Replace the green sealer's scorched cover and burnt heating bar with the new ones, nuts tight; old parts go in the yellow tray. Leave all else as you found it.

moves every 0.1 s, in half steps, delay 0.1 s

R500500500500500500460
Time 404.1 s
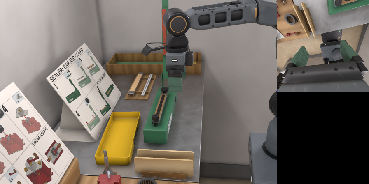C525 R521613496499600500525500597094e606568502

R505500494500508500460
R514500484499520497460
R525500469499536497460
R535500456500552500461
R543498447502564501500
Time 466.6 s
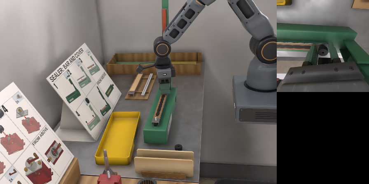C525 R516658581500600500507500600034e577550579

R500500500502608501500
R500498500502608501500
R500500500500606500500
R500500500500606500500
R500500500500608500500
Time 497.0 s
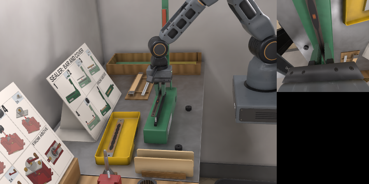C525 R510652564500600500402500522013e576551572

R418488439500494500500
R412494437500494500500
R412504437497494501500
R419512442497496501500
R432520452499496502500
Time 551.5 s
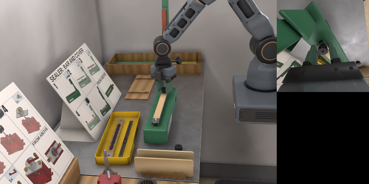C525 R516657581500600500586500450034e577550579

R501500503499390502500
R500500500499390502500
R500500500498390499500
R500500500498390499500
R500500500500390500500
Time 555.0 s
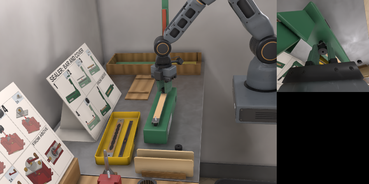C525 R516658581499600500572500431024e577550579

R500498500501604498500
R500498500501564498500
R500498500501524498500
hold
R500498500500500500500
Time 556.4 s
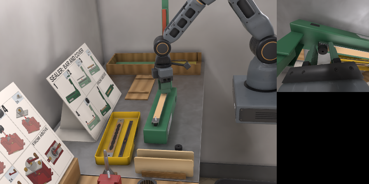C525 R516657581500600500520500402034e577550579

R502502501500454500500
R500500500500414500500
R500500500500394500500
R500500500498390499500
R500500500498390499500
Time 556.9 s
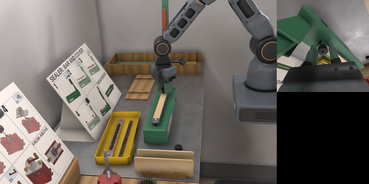C525 R516658581500600500581500441034e577550579

R499500502500390500500
R500500500499390502500
R500500500498390499500
R500500500500390500500
R500502500500390500500
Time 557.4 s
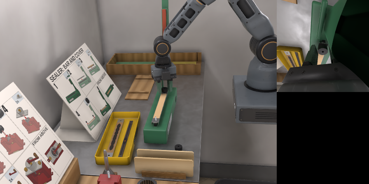C525 R516658581500600500593500538034e577550579

R500500500498390499500
R500500500498390499500
R500500500499390502500
R500500500499390502500
R500500500500388500500
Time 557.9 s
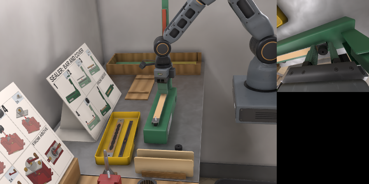C525 R516658581500600500526500597034e577550579

R499502502500396500500
R500502500500436500500
R502500501500476500500
hold
R500500500500500500466
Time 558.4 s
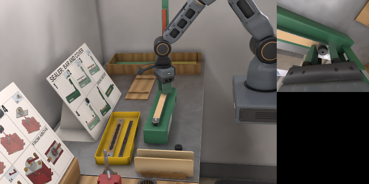C525 R516658581500600500466500594034e577550579

hold
hold
hold
hold
hold
R500498500500508500500
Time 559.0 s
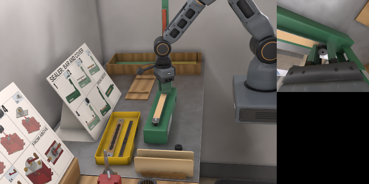C525 R516658581500600500467500594025e577550579

R500498500500542500500
R500498500500580500500
R500498500500600500500
R500498500500602500500
R499498502501604498500
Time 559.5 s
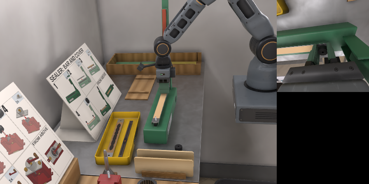C525 R516658581500600500525500597024e577550579

R499498502501604498500
R499498502502604501500
R499498502502602501500
R499498502503602499500
R499498502501602498500
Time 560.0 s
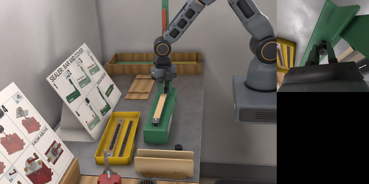C525 R516658581500600500593500536024e577550579

R499498502501604498500
R499498502501604498500
R499498502501604498500
R501498503501602498500
R502498501501594498500
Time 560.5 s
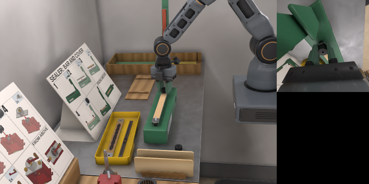C525 R516658581500600500583500445024e577550579

R502498501501584498500
R500498500501572498500
R500498500501560498500
R500498500500546500500
R500498500500532500500
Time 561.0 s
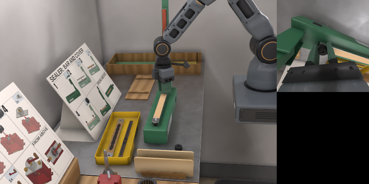C525 R516658581500600500531500405024e577550579

R500498500500518500500
R500498500500508500500
hold
hold
R500498500500502500516
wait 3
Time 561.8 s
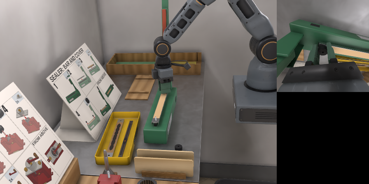C525 R516658581500600500521500402024e577550579

hold
hold
hold
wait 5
R502502501
hold
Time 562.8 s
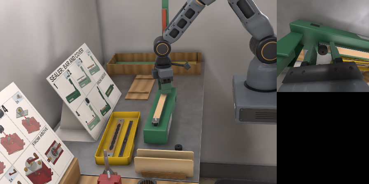C525 R516658581500600500520500402040e577550579

hold
hold
R499494502
R499488502
R500484500
R500484496500500500506
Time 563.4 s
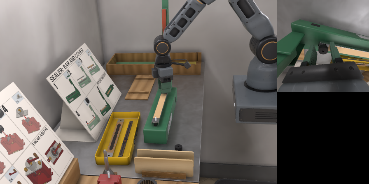C525 R516657581500600500520500402040e578550579

R499480482500496500500
R503476464500486500500
R504480443500458500500
R506486428500428500500
R505490419500410500500
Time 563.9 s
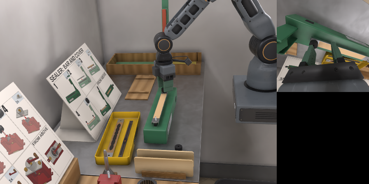C525 R517651569500600500548500412046e581547575

R505492415498402499500
R506494413498400499500
R506496413498402499500
R507498411498402499500
R507498411498402499500
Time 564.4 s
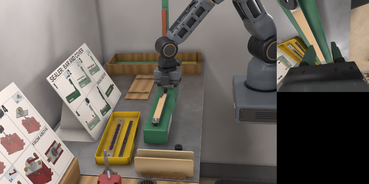C525 R518650546500600501599500485046e582548566

R504500412498400499500
R504502412497402501500
R506504413497400501500
R508506414498402499500
R506508413498402499500
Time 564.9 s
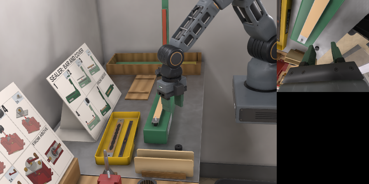C525 R519650525500600500577500563046e581551558

R506512413498402499500
R506526422500408500500
R505542434500420500500
R503560455498452499500
R501568472
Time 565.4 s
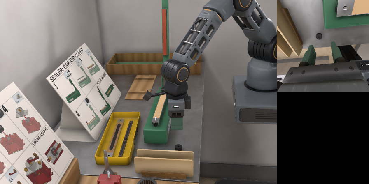C525 R521657504500600501508499600046e577558546

R501562487
R500544496499500502500
R500522500
hold
R500500500
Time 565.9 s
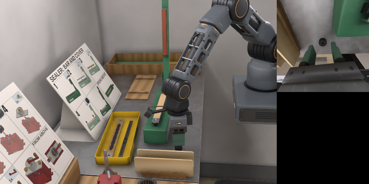C525 R521669501500600500505500600046e572565541

hold
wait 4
R499520502500500500492
R497540501
R497548501
R500540500
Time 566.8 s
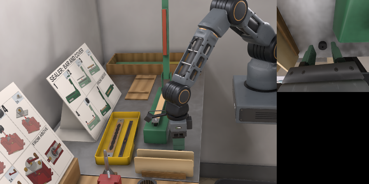C525 R521675501500600500505500600046e571567540

R502524501
hold
hold
R500498500500500500462
hold
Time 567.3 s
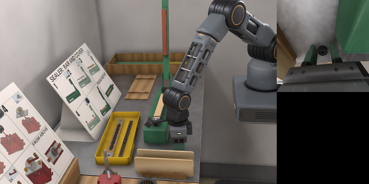C525 R521679502500600500505500600034e569570539

hold
hold
hold
hold
R500478500
R500456500500496500500
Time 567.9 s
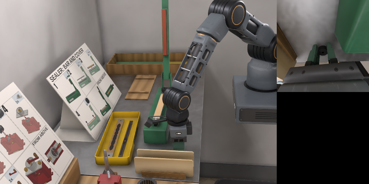C525 R521678501500600500505500600024e569570539

R500440500500474500500
R499436502500446500500
R497436503500420500500
R495442506500404500500
R488448512499398497500
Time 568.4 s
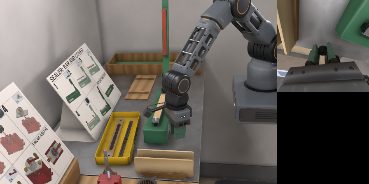C525 R520662502499600500460500592024e574563543

R482452520499398497500
R474460528500398500500
R469470534499396502500
R467484540500396500500
R463492543500396500500
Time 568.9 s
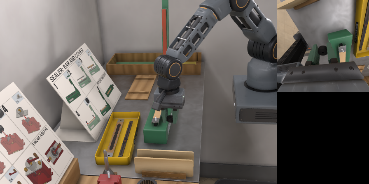C525 R513652510500600500401500511024e574558549

R462496542500398500500
R465498539500404500500
R469500534500414500500
R475500531500428500500
R481498522500448500500
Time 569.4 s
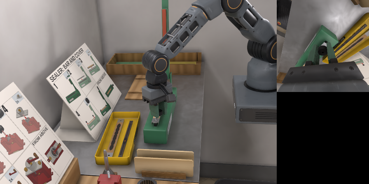C525 R505651519500600500421500439024e571560552

R487498514499466502500
R495500506499482502500
R499500502500494500500
hold
hold
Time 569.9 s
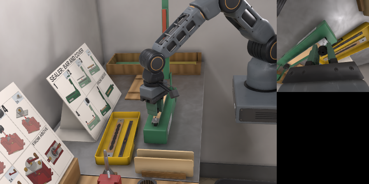C525 R503651522500600500436500423024e570560554

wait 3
R500502500
R500506500
R500510500
R500510500
R500510500
R500510500
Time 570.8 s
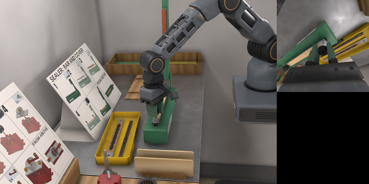C525 R503653522500600500436500423024e569561553

R500512500
R499510502
R499510502
R500510500
R500510500
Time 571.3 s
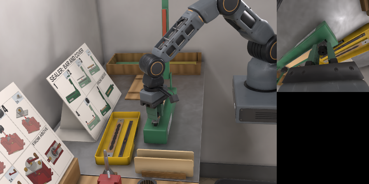C525 R503656522500600500436500423024e568562553

R500510500
R502508501
hold
R500502500
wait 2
R500502500500546500500
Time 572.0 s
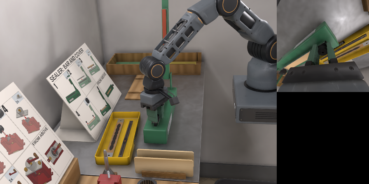C525 R503657522500600500436500423024e567563553

R500502500500590500500
R500502500500608500500
R500502500500612500500
R500502500501614498500
R498502499501612498500
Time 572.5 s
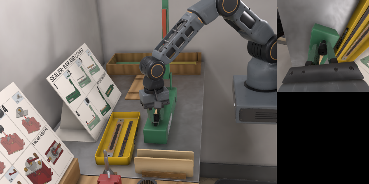C525 R503657522500600500401500485024e568563553

R498502499503612499500
R498502499503610499500
R498502499500610500500
R498502499500612500500
R498502499500612500500
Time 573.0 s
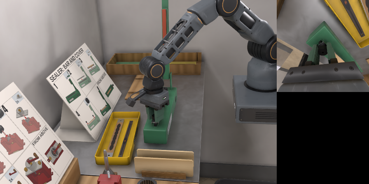C525 R503657522500600500435500576024e567563553

R497502501502612501500
R497502501502612501500
R497502501502610501500
R499502502502612501500
R499502502502612501500
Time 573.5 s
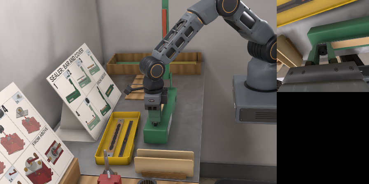C525 R503658522500600500531500595024e567563553

R499502502503612499500
R499502502503612499500
R499502502503610499500
R499502502501610498500
R499502502501610498500
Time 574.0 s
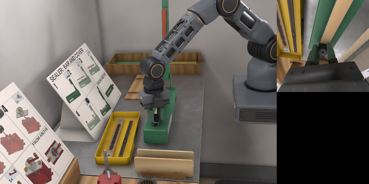C525 R503658522500600500598500522024e567563553

R499502502501610498500
R500502500501610498500
R500502500503604499500
R500502500501566498500
R499502502500524500500
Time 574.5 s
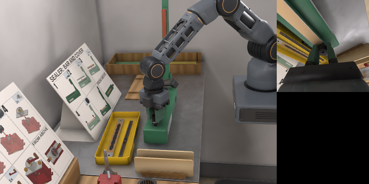C525 R503658522500600500571500429024e567563553

hold
hold
R500500500500500500500
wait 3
R500500500500500500510
hold
hold
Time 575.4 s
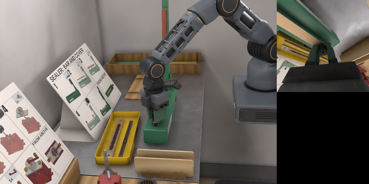C525 R503658522500600500562500422027e567563553

hold
R500500500500496500500
R499500502500462500500
R499500502500418500500
R500500500500396500500
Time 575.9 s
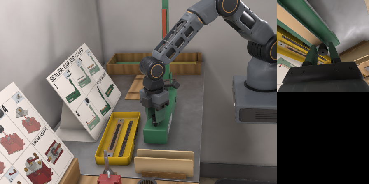C525 R503658522500600500582500443034e567563553

R500500500500392500500
R500500500498390499500
R500500500498388499500
R500500500500388500500
R500500500500390500500
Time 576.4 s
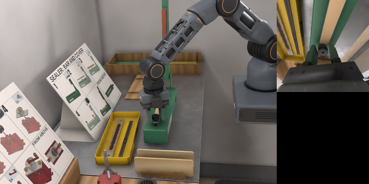C525 R503658522500600500595500531034e567563553

R500500500498390499500
R500500500498390499500
R500500500500390500500
R500498500500390500500
R500498500498390499500
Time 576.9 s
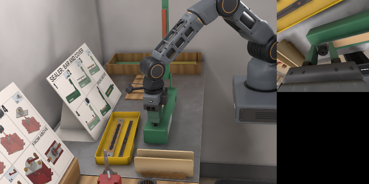C525 R503658522500600500523500597034e567563553

R500500500498390499500
R500500500500390500500
R500500500500388500500
R500500500498390499500
R499500502498390499500
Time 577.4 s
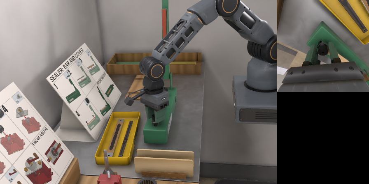C525 R503658522500600500429500570034e567563553

R499500502500390500500
R500498500499390502500
R501498498498388499500
R500500500498388499500
R500502500500390500500
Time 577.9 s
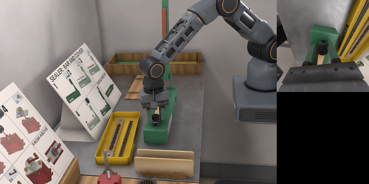C525 R503657522500600500403500476034e567563553

R500500500499394502466
R500498500500426500500
R499498502500470500500
hold
R500500500
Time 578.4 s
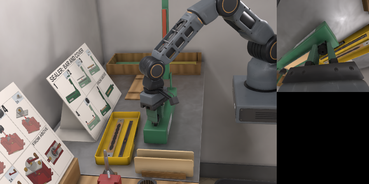C525 R503657522500600500437500423025e567563553

hold
R500500500500502500500
R500500500500536500500
R500500500500580500500
R500500500500604500500
R500500500500610500500
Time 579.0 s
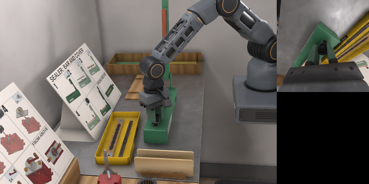C525 R503657522500600500412500452025e567563553

R500500500502610501500
R500500500502612501500
R498500499500610500500
R498500499500610500500
R498500499500610500500
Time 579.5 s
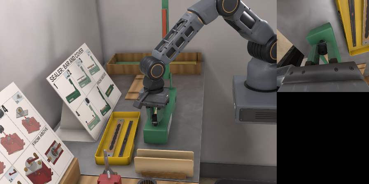C525 R503657522500600500413500550025e567563553

R498500499500612500500
R498500499502610501500
R498500499503610499500
R498500499500610500500
R498500499500612500500
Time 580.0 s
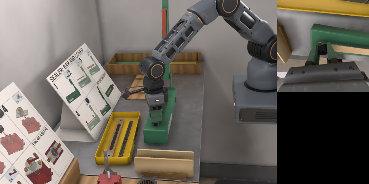C525 R503657522500600500497500600025e567563553

R497500501502612501500
R497500501502610501500
R497500501502610501500
R497500501502610501500
R499500502502610501500
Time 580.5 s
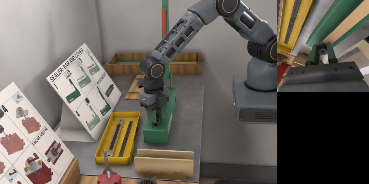C525 R503657522500600500584500554025e567563553

R499500502503612499500
R499500502503612499500
R499500502502610501500
R499500502500610500500
R500500500500606500500
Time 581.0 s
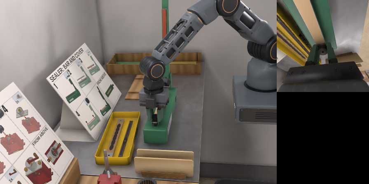C525 R503658522500600500585500447025e567563553

R500500500500574500500
hold
R499500502500506500500
hold
R499500502500500500510
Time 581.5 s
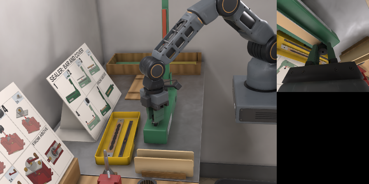C525 R503658522500600500563500422025e567563553

hold
hold
hold
R500500500500496500500
R501500498500464500500
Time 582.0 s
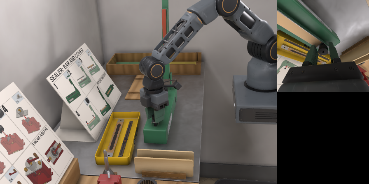C525 R503658522500600500563500422035e567563553

R500500500500420500500
R500500500500396500500
R500500500500390500500
R500498500500388500500
R500498500498390499500
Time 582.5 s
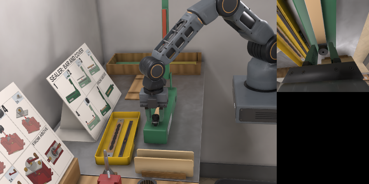C525 R503658522500600500600500501035e567563553

R500500500498390499500
R500500500500390500500
R500500500500390500500
R502500501498390499500
R500500500498390499500
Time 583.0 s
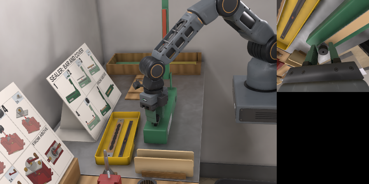C525 R503658522500600500551500586035e567563553

R500500500500390500500
R500500500500390500500
R500500500500390500500
R499500502498390499500
R500500500498388499500
